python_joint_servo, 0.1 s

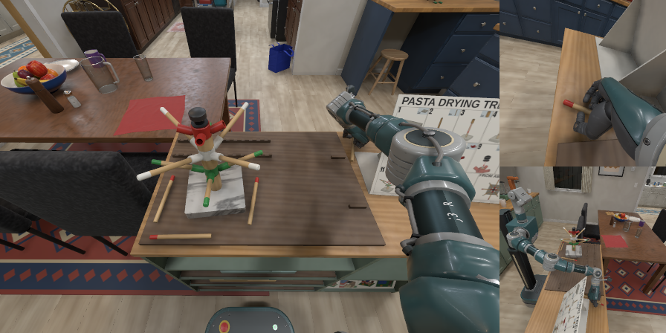R joints 83 29 -105 37 59 -81 136, 710 -426 6, 32 -13 -94, -37 -93 0, 11, tips 18 28 107, 17 66 108, 6 44 74, -10 40 66, -21 39 60. Torso joints 617. Base. Head 0 50. Camera 132 -4 534, 64 0 -77, 0 -100 0
arm.servo_j([1.443, 0.511, -1.837, 0.648, 1.032, -1.406, 2.367])
arm.gripper.move(0.011)
arm.move_thumb(0.018, 0.028, 0.107)
arm.move_index(0.017, 0.066, 0.108)
arm.move_middle(0.006, 0.044, 0.074)
arm.move_ring(-0.010, 0.040, 0.066)
arm.move_little(-0.021, 0.039, 0.060)
torso.move(0.617)
base.move(0.000, 0.000, 0.000)
head.move(-0.001, 0.873)

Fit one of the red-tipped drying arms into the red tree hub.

arm.servo_j([1.420, 0.497, -1.831, 0.618, 1.029, -1.392, 2.372])
arm.move_thumb(0.017, 0.028, 0.106)
arm.move_index(0.017, 0.064, 0.107)
arm.move_middle(0.006, 0.043, 0.074)
arm.move_ring(-0.010, 0.040, 0.067)
arm.move_little(-0.021, 0.039, 0.059)
head.move(-0.003, 0.872)
